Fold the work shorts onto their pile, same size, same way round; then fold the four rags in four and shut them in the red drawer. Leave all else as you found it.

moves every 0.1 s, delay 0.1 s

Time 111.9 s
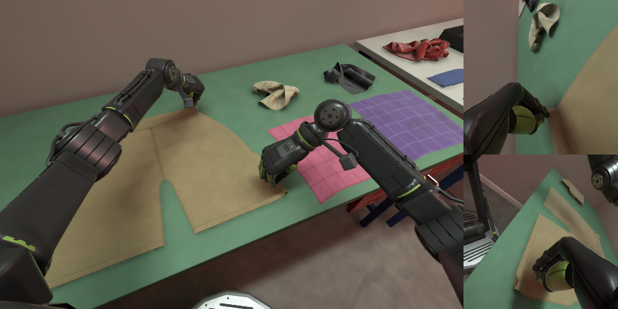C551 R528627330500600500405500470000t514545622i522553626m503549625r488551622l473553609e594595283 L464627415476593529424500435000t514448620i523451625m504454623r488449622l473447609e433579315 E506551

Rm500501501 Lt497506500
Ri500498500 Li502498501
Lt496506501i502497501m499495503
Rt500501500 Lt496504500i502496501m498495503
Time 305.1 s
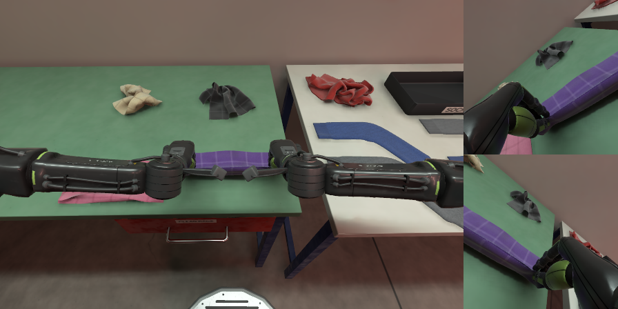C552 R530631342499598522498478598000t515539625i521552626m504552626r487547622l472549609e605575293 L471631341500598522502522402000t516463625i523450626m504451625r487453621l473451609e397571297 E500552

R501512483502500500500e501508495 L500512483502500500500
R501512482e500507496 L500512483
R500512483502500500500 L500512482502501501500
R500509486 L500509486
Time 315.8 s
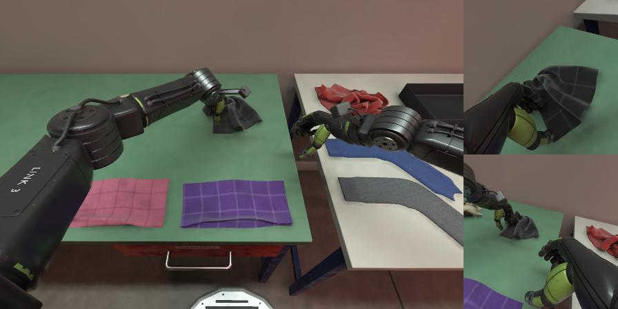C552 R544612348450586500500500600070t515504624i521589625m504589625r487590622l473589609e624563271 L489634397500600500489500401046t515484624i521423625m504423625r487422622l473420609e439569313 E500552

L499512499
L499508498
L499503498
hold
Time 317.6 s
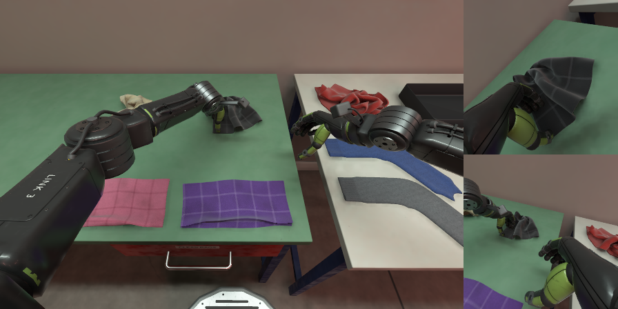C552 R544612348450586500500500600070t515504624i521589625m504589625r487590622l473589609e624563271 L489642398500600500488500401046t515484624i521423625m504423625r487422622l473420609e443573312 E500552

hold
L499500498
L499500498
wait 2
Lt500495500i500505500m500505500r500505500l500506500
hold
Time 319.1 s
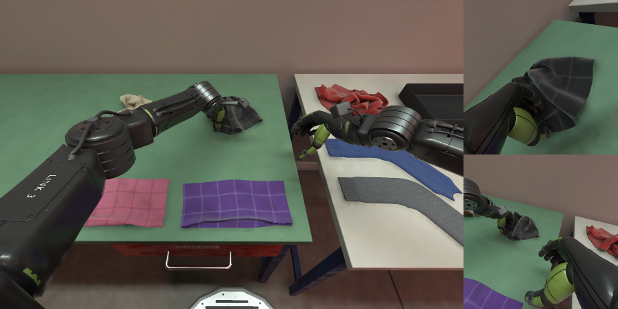C552 R544612348450586500500500600070t515504624i521589625m504589625r487590622l473589609e624563271 L489642398500600500488500401025t515474625i521434625m504435625r487436622l472434609e443573312 E500552

Lt500495500i500505500m500505500r500506500l500505500
Lt500495500i500506500m500505500r500506500l500505500
Lt500495500i500506500m500505500r500506500l500505500
Lt500494500i500506500m500505500r500506500l500505500
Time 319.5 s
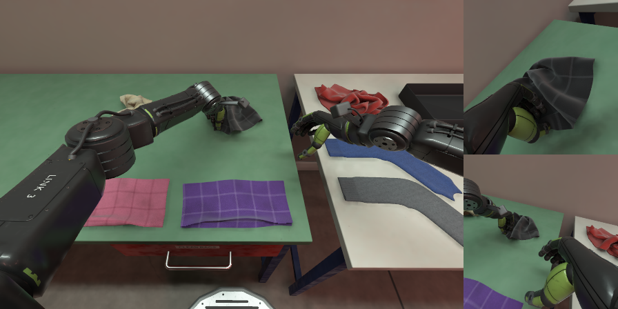C552 R544612348450586500500500600070t515504624i521589625m504589625r487590622l473589609e624563271 L489642398500600500488500401012t515468625i521441626m504442625r487444622l472441609e443573312 E500552

Lt500494500i500506500m500505500r500506500l500505500
Lt500494500i500506500m500505500r500506499l500505500
Lt500494500i500507499m500505500l500505500
Lt500493499i500507498m500506499l501505500
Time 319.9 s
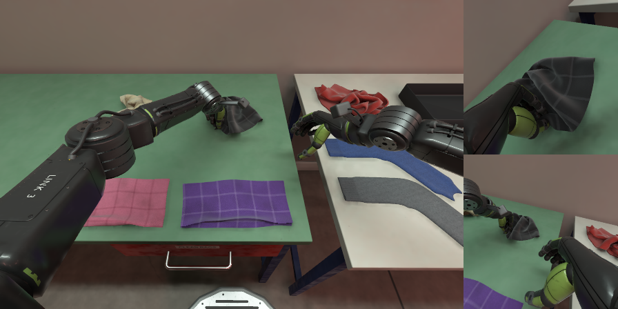C552 R544612348450586500500500600070t515504624i521589625m504589625r487590622l473589609e624563271 L489642398500600500488500401002t515463625i521446626m504447626r487450622l472446609e443573312 E500552

Lt500491499m500506499
Lt500492498m500502499
Lt501487496i499508497m501502498l500501500
Lt501486495i499510497m501503498
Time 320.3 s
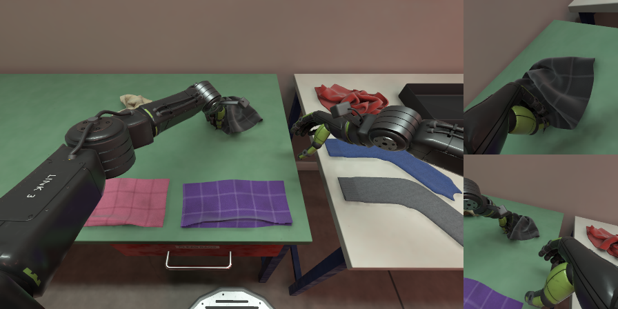C552 R544612348450586500500500600070t515504624i521589625m504589625r487590622l473589609e624563271 L489642398500600500488500401000t515462626i521448626m504449626r487453621l473451609e443573313 E500552

hold
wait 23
Lt501481494i499510496m500504498
Lt502480493i499511496m500505498
hold
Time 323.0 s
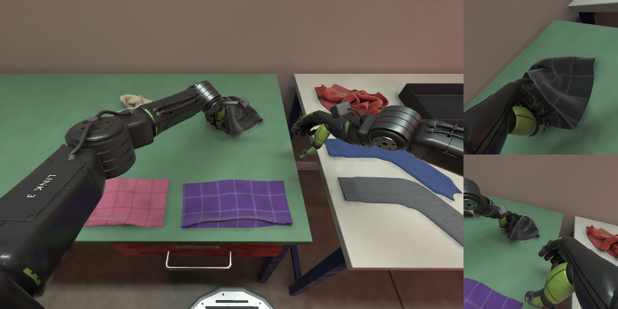C552 R544612348450586500500500600070t515504624i521589625m504589625r487590622l473589609e624563271 L489642398500600500488500401000t515463626i522449626m504449626r487453621l472451609e443573312 E500552

Lt502479493
hold
hold
L499493498i497511496
L499485497e494490502
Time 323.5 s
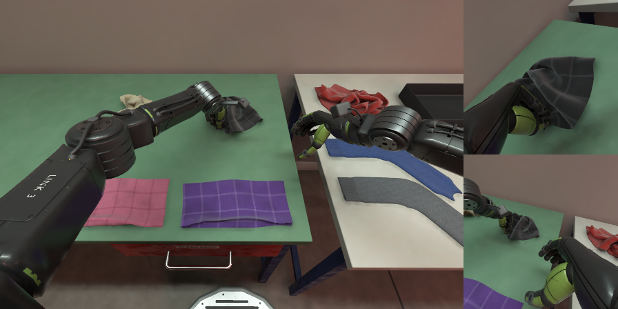C552 R544612348450586500500500600070t515504624i521589625m504589625r487590622l473589609e624563271 L489642398500600500488500401000t515462626i523449626m504450626r487453621l472451609e443573313 E500552

L499475496501500498500e486485503
L499469494502499497500
L497466492504499495500
L497466490505499492500
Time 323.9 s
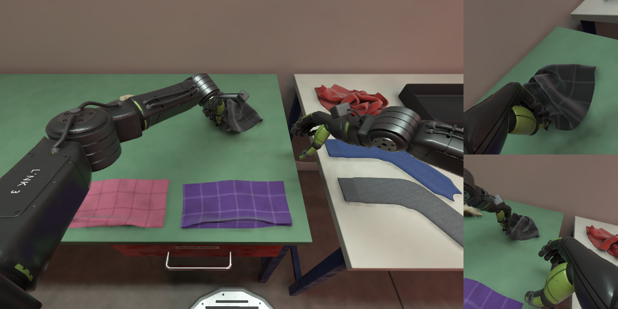C552 R544612348450586500500500600070t515504624i521589625m504589625r487590622l473589609e624563271 L489632396503600502489502401000t515461626i522449626m504450626r487453621l472451609e433567313 E500552

L495467488505499491500
R499499499 L496468488505499491500
L497474490504500493500
L497483492503500495500
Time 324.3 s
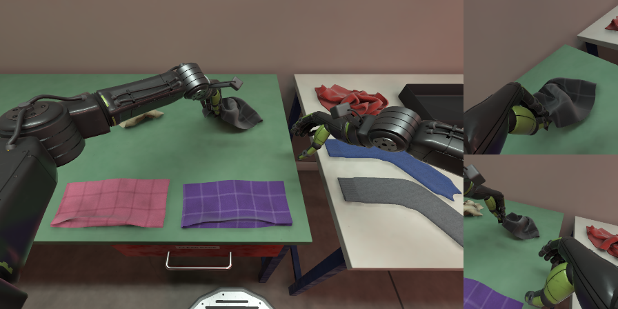C552 R544612348450586500500500600070t515504624i521589625m504589625r487590622l473589609e624563271 L489618392515598510491512401000t515461626i522449626m504450626r487453621l472451609e420564311 E500552

L498491495
L499497497e498495500
Le501497501
hold
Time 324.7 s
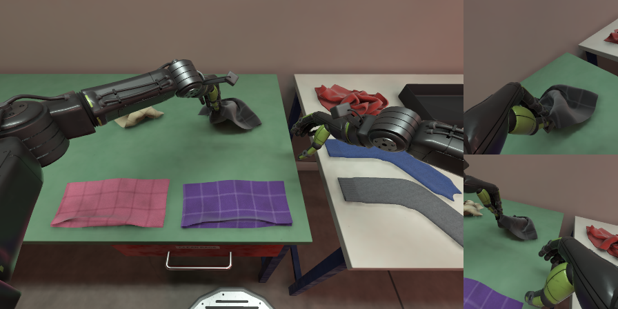C552 R544612348450586500500500600070t515504624i521589625m504589625r487590622l473589609e624563271 L488615390518598512491514401000t515461626i522449626m504450626r487453621l472451609e418563310 E500552

hold
hold
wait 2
L499499498 B501500500
L499499495 B504500500
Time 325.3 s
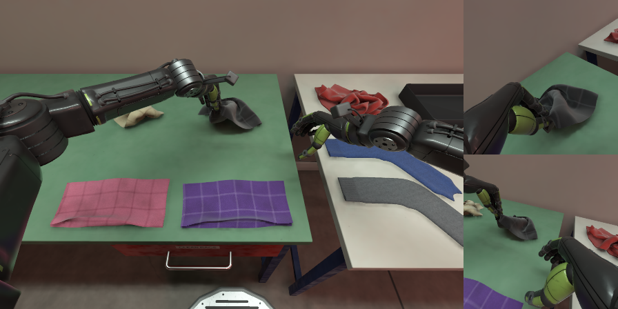C552 R544612348450586500500500600070t515504624i521589625m504589625r487590622l473589609e624563271 L488614390518598512491514401000t515461626i522449626m504450626r487453621l472451609e418563310 E500552

L499499492 B507500500
L499499491 B509500500
L499500489 B511500500
L499499486 B513500500
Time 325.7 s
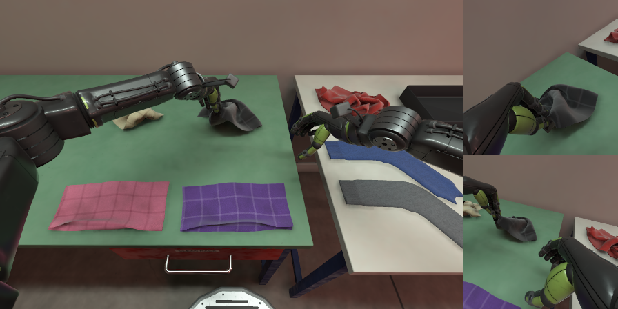C552 R544612348450586500500500600070t515504624i521589625m504589625r487590622l473589609e624563272 L488614386518598512491514401000t515461626i522449626m504450626r487453621l472451609e416563309 E500552

L499499485 B515500500
L500499484 B515500500
L500499485 B514500501
L499499486 B513500501
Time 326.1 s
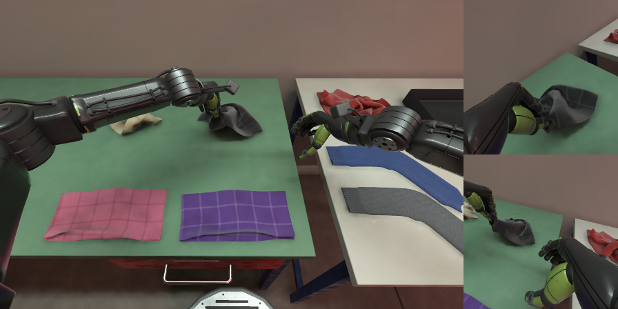C552 R544612348450586500500500600070t515504624i521589625m504589625r487590622l473589609e624563270 L489614381518598512491514401000t515461626i522449626m504450626r487453621l472451609e413564307 E500552

L499499487 B511500500
L499499490 B509500500
L499498492 B506500500
L500498495 B504500500
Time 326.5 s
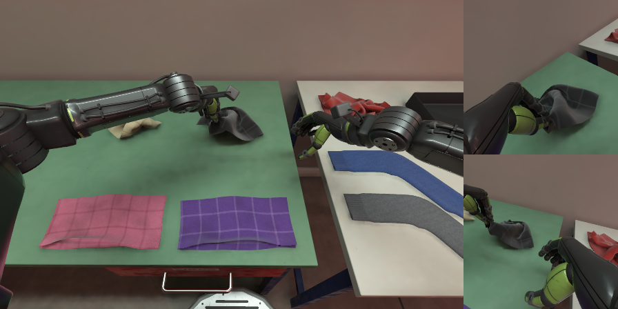C552 R544612348450586500500500600070t515504624i521589625m504589625r487590622l473589609e624563271 L488614376518598512491514401000t515461626i522449626m504450626r487453621l472451609e410564306 E500552

Le501497501
hold
L499499499
hold
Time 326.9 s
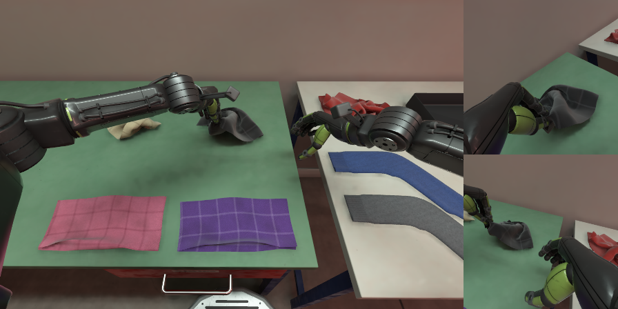C552 R544612348450586500500500600070t515504624i521589625m504589625r487590622l473589609e624563271 L489614376518598512491514401000t515461626i522449626m504450626r487453621l472451609e410563307 E500552

hold
hold
hold
R496500504501497497500t500505500i500494500m500495500r500496500l500498500
R492501510501494494500t500511500m500489500r500489500l500497500
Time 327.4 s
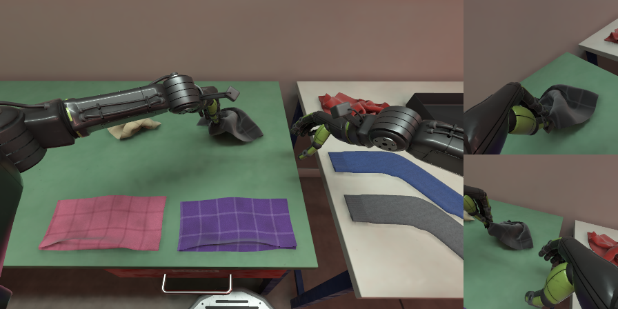C552 R544612349451587500498499600068t515505624i521588625m504588625r487589622l473588610e624563272 L489614376518598512491513401000t515461626i522449626m504450626r487453621l472451609e410563307 E500552

R487503517501491491500t500505500i500494500m500494500l500498500
R483505523502488489500t500505500i500495500m500495500r500495500l499501499
R480507526502487488500t500499500i500499500m501500500r500498500l499502498
R478509527503487488500t500507500i500497500m500498500l499499498
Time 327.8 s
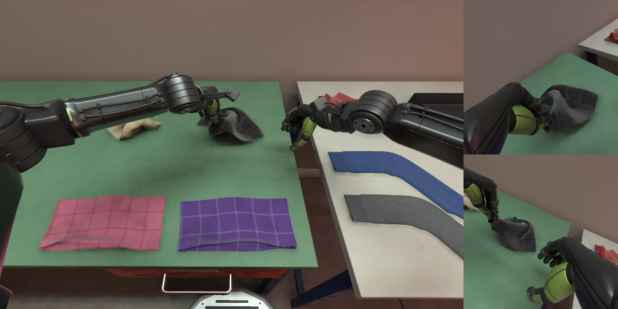C552 R539615357463593495483499599054t515512624i521581625m504581625r487580622l473582611e618564281 L489615376518598512491513401000t515461626i522449626m504450626r487453621l472451609e410563307 E500552

R478511528503488488500t500503500i500497500m500498500l499503498
R477512529503488488500t500508499i500495500l499498499
R475514531504489489500t499500500i499500500m500500501
R474517532505490490500t500499500i499500500m500499500l500497500
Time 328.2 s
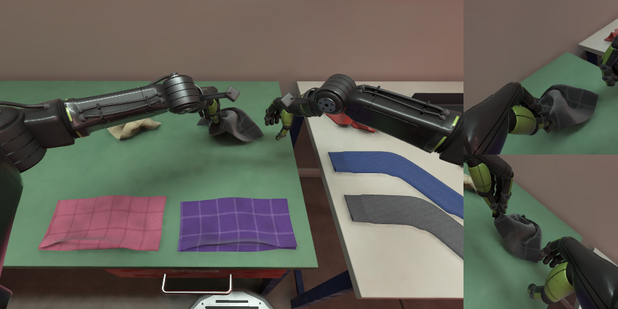C552 R529622372484598493462500593045t515518624i521577625m504579625r487579622l472582609e600566299 L489614375518598512491513401000t515461626i522449626m504450626r487453621l472451609e410563307 E500552

R473520533505490490500i500501500
R472522534505490491500
R476520528504492493500
R483515520504495495500
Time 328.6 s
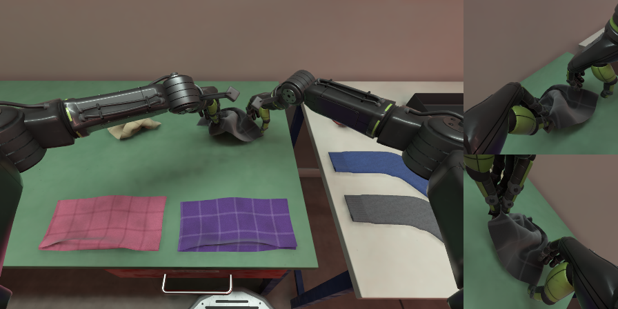C552 R519630385496600497450501587048t515516624i521578625m504578625r487579622l472581609e585568307 L489614375518598512491513401000t515461626i522449626m504450626r487453621l472451609e411563307 E500552

R492507510503498497500
R498502502
R501499499501500500500
hold
